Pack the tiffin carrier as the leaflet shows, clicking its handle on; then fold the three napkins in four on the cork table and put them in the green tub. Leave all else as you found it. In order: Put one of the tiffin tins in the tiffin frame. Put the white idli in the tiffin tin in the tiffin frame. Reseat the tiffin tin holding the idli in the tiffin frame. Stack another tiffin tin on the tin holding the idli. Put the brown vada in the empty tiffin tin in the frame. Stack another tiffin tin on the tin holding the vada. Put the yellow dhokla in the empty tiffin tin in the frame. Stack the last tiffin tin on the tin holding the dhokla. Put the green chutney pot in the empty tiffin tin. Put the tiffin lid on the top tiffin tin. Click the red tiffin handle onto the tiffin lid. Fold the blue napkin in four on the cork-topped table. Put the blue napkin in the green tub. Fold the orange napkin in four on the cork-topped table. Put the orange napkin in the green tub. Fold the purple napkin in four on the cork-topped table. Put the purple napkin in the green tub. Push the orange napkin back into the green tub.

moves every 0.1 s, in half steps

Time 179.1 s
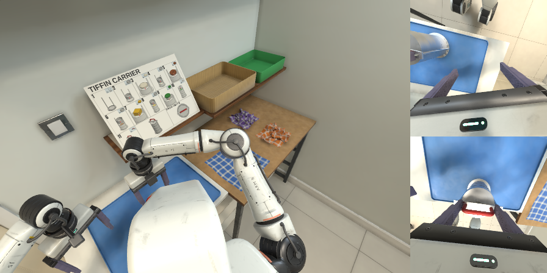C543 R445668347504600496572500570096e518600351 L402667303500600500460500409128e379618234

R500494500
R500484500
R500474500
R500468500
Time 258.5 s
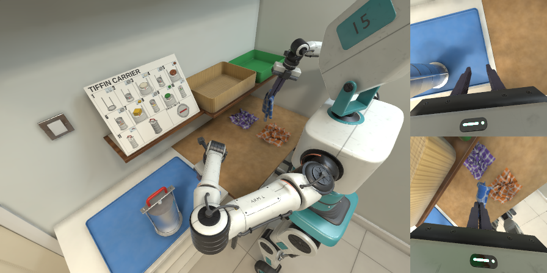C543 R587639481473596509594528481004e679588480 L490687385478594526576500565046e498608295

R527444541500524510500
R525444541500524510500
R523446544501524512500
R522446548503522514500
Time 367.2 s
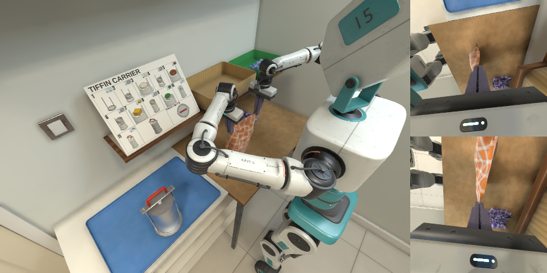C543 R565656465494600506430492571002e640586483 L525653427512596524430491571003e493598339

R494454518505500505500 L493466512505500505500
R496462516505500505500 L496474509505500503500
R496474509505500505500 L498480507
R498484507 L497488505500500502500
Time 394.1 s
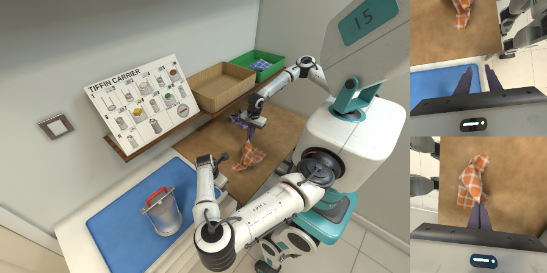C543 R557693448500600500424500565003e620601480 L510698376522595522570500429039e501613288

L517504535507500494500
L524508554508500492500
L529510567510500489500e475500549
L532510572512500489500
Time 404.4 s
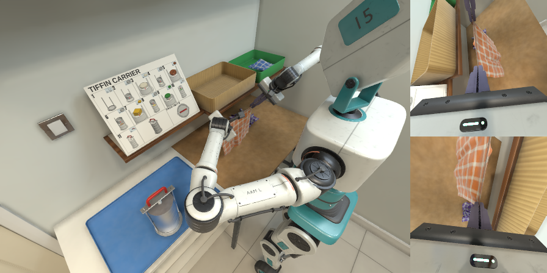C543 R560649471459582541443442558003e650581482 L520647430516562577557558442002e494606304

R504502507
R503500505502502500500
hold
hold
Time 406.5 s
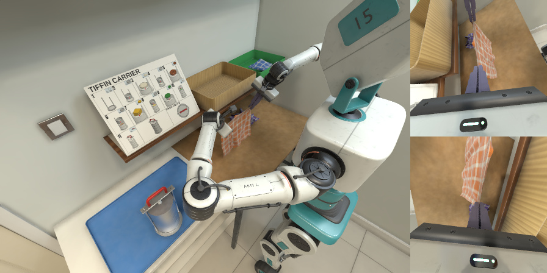C543 R558653472472592528436461565003e646582482 L518651432525570567565539435002e493606312

R505522495484500484500 L503524497482500484500
R512530489484500484500 L510532489482500486500
R523532478486500487500 L521532476486498487500e500500500
R533530469491500488500 L531530468489500490500
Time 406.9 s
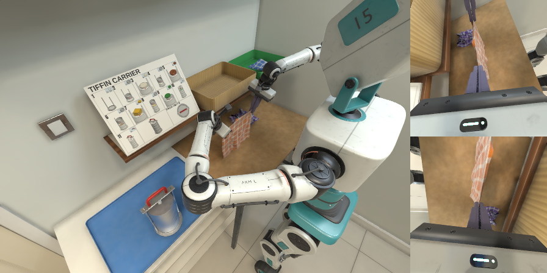C543 R561659469483597517432476569003e643584483 L521657429533574558568524431002e492606315

R540526461494500491500 L539526459492500492500
R543526458492500494500 L541526457492500492500
R541530459492500494500 L539530457492500494500
R538538462492502492500 L538538462492500494500
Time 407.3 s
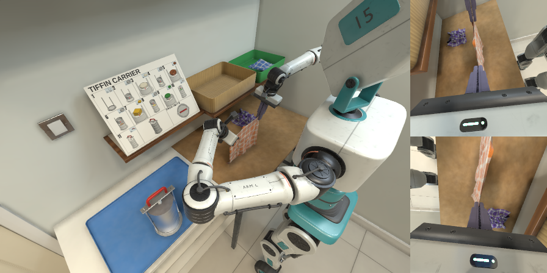C543 R570665460488599512431483570003e645586484 L530663420537575554569516430002e493608310

R535544467494502491500 L534544465492500494500
R532548469494500493500 L531548468495500495500
R530552472495500495500e499516504 L528552470495500495500
R528552472495500495500e497518505 L526554471493500496500e502510493
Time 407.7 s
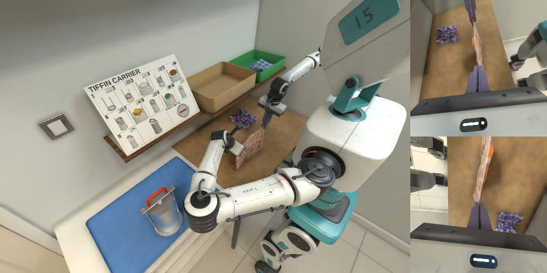C543 R577675453493599507430490571003e644590485 L537673413540576551570510429002e494612306

R527554475495500495500e495520505 L524554473495500495500e499510496
R525554475495500495500 L523554476495500495500
R525556475495500495500 L522556474495500495500
R523556478495500495500 L523554476495500495500
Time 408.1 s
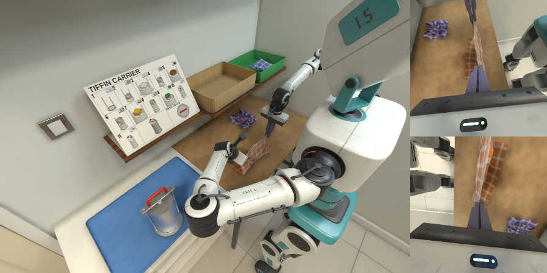C543 R582688447497600503430495571003e642596486 L542686408543576548570504429002e494615305

R520552481495500495500 L519552479495500497500
R518546483 L516546482495500497500
R514534488498500499500 L511534487
R509522494 L506522492498500499500
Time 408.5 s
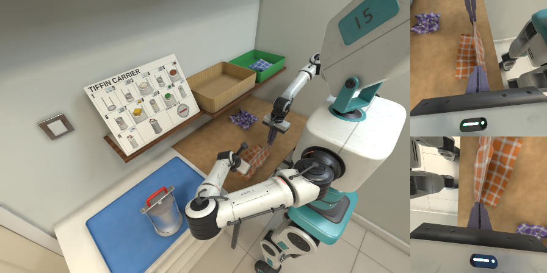C543 R586698443499600500430499571003e641601487 L546695404546576546571501429002e494619305

R503510497500500498500 L503510495
R500502500
hold
hold
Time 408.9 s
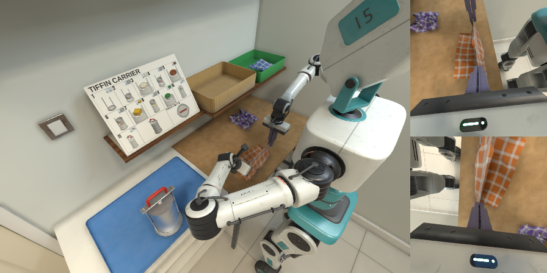C543 R587699443500600500430500571003e640602487 L547697403546576545570500429002e494619305

hold
R501508504500502500500 L498508507500502500500
R502516508500504500500 L495516514500504500500
R501526514500506500500 L493526522500506500500
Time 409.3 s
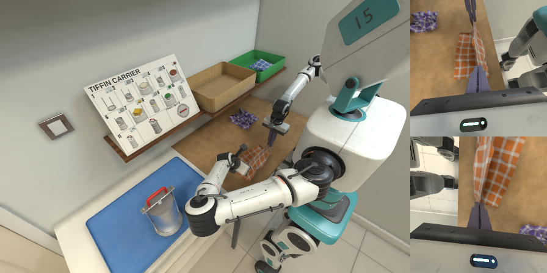C543 R587701444500600500431500573003e640603487 L546699405547576544569500428002e494620308

R502532518500508500500 L491534531500508500500
R500536523500508500500 L488536534500510502500
R496536526500508500500e502514501 L484536537500508502500
R490534527500508500500e498512500 L481534538498506500500e497514552
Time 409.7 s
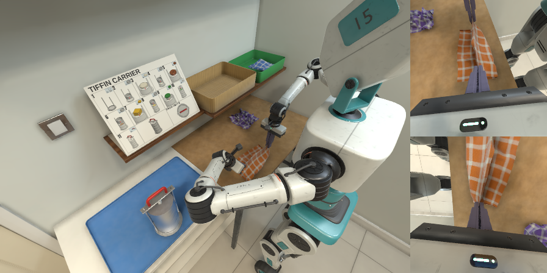C543 R586709449500600500436500577003e641607487 L543708413550576541564500423002e492625318

R486532528500506500500 L477530539500506500500
R486530528500506500500 L476528537500506502500
R489526523500506500500 L481526532500506502500
R492516516 L485516522
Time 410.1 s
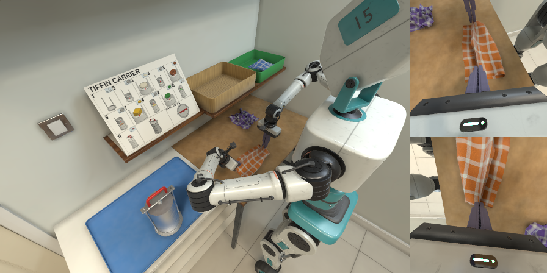C543 R584715455500600500440500580003e640611487 L539713421552576539560500420002e493629327

R497510511500502500500 L491510513500502500500
R498504507 L496506507
hold
L498500499
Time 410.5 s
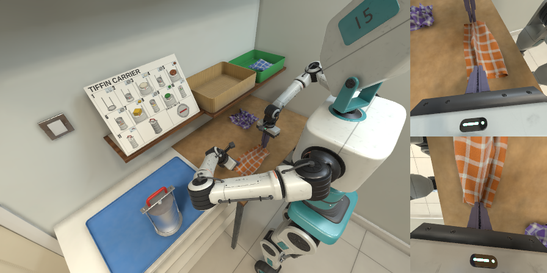C543 R583716456500600500440500580003e640612487 L538714422552576538560500420002e493630329

hold
hold
L500500500
R503496497 L501496498
R505488495 L504488493
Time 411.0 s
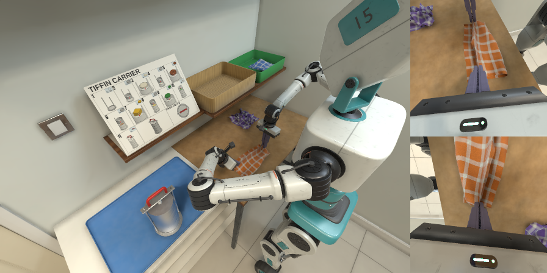C543 R583716455500600500440500580003e640611487 L538714422552576539560500420002e493630329

R508478490 L507478488
R513466484 L510466483
R517460479 L516458480
R517456477 L517456477
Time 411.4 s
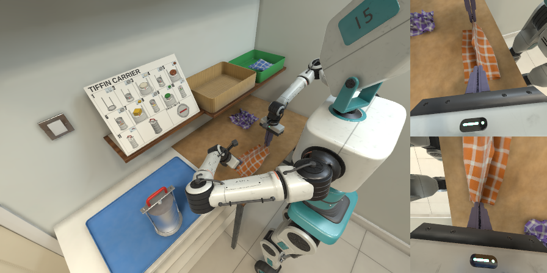C543 R586708451500600500440500580003e643608488 L541706418552576539560500420002e492626325

R517454477 L516456475
R517454477e508470498 L516454475
R519456477 L516454475
R521458476 L518456475
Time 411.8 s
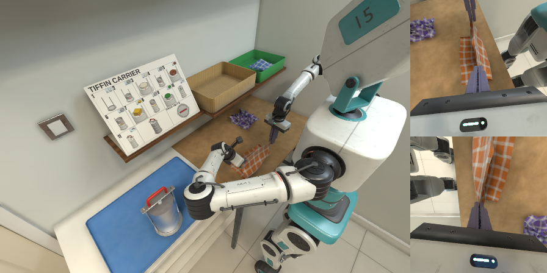C543 R590698446500600500440500580003e645602488 L545696413552576539560500420002e492621318

R520458474 L518458475
R520458474 L518458475
R520460474 L518460475
R520468474 L518466475
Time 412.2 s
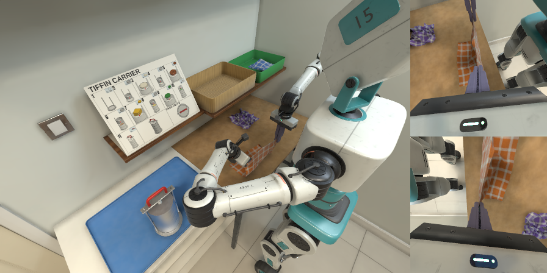C543 R594689440500600500440500580003e648597487 L549686407552576539560500420002e492617312

R517488477 L517488477
R516518480 L516518480e502500493
R513538484e484514500 L512538483
R509542487 L509542485
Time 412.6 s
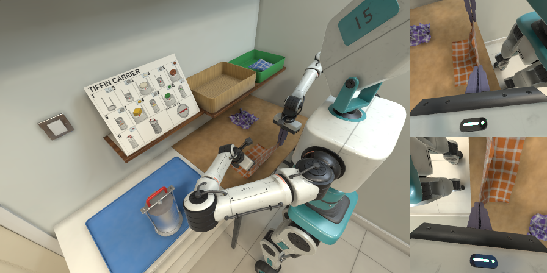C543 R597693436500600500440500580003e646598487 L552691403552576539560500420002e493617309

R507534488 L507534488
R506524492 L504524491
R503514497 L501514496
hold
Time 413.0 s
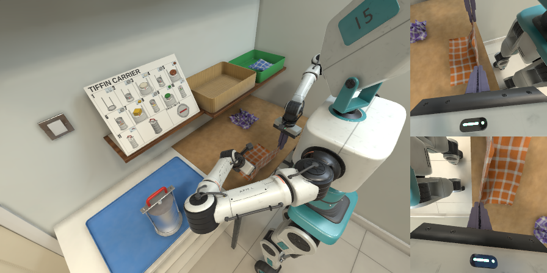C543 R598698435500600500440500580003e644602487 L553696401552576539560500420002e493619309

R500500500
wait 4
R502502500 L502500500498500499500
R504506499497500497500 L503502497495500497500
R506508499492500494500 L503504497493500496500
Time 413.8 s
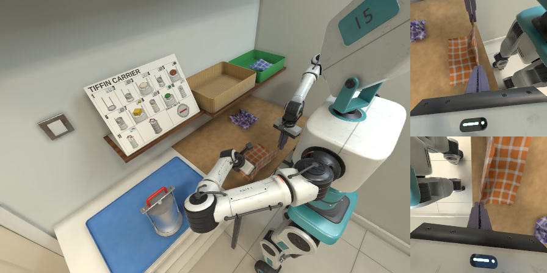C543 R599698434501600499440502580003e644602487 L554696401553576537560498420002e493619310

R506510499488502493500 L505504497490500492500
R507512496488502493500 L507504496487500491500
R507514496487500491500 L505504497488500493500
R507514496489500490500 L507504496488500493500
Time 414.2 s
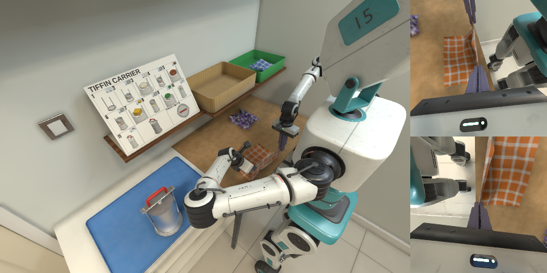C543 R600701434507599490441513580003e646605488 L555697400557576531559488420002e493620313

R507514496489500490500 L507504494487500491500
R507512496487500491500 L507504496487500491500
R507512496488500493500 L507504496487500491500
R508512498490500492500 L505504497490500492500
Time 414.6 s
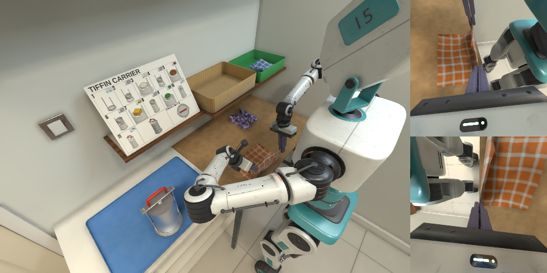C543 R602704433514597481442524578003e646608488 L557698400562574524558476422002e492621317

R506510499490500492500 L505502497492502492500
R504506499492500494500 L503502497493500496500
R504504499 L502502500495500497500
R502502500500500498500 L502500500498500499500
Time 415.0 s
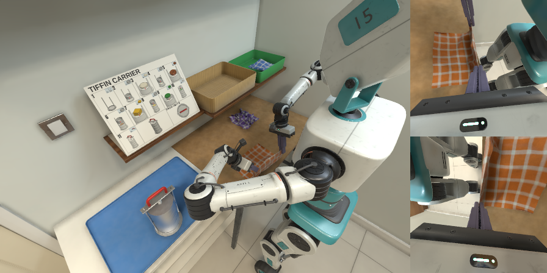C543 R603705432518595475444531577003e646610488 L558698399566573520557470424002e492622319

hold
hold
hold
hold
R496504507 L495504505
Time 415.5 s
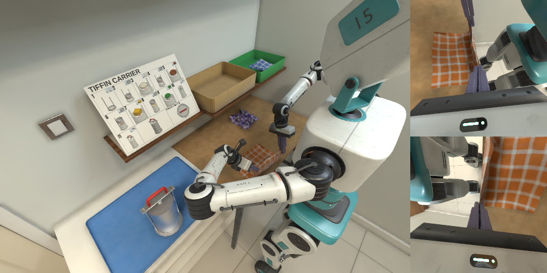C543 R603706432518595475444531577003e646610488 L558698399566573520557469424002e492622319

R491508513500500502500 L489510513
R485512522502500501500e494498500 L483516521502500501500e499500519
R479514530504500501500e489498499 L476520529503500503500e499504521
R475516533505500503500e491502498 L473522533503500503500e500510525
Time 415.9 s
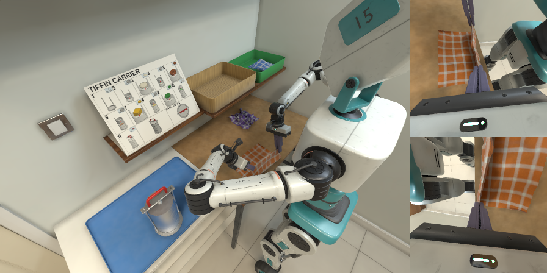C543 R599708438517596477443529577003e645610488 L554702405565573521557471423002e492623323

R475518533505500505500 L473524533505500503500
R475520533510500508500 L473526533508500506500
R475520533513500509500 L473528533511500512500
R475518531513502509500 L473528533513502511500
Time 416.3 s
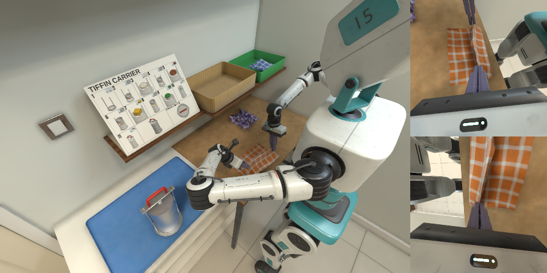C543 R593713445512598484442520579003e643611488 L548708412561575525558479421002e492626328

R477518531513502509500 L473526533515502511500
R479516530513502509500 L477524531513500511500
R482514525511502510500 L480520526511500510500
R486510518508500506500 L484516518508500506500
